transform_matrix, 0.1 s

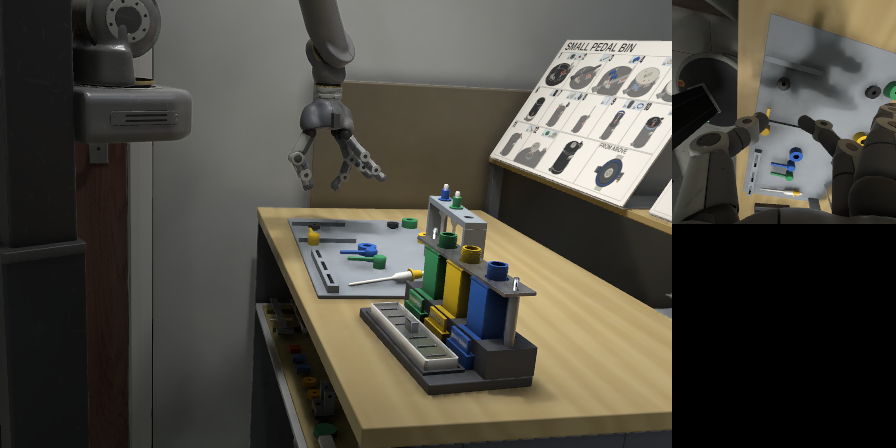R 546 35 948, 0 -1 -100, 94 -34 0, 40, tips 0 -33 176, 30 122 160, 0 30 178, -30 125 156. Base. Camera -450 -1146 1234, 64 73 -24, 76 -65 6
matrix: 0.343 0.939 -0.005 0.546 0.939 -0.343 -0.007 0.035 -0.008 -0.002 -1.000 0.948; gripper: 0.040; thumb: 0.000 -0.033 0.176; index: 0.030 0.122 0.160; middle: 0.000 0.030 0.178; ring: -0.030 0.125 0.156
base: 0.000 0.000 0.000

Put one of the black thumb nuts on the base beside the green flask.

matrix: 0.335 0.942 0.002 0.555 0.942 -0.335 -0.001 0.060 -0.001 0.003 -1.000 0.916; index: 0.030 0.126 0.156; ring: -0.030 0.125 0.157
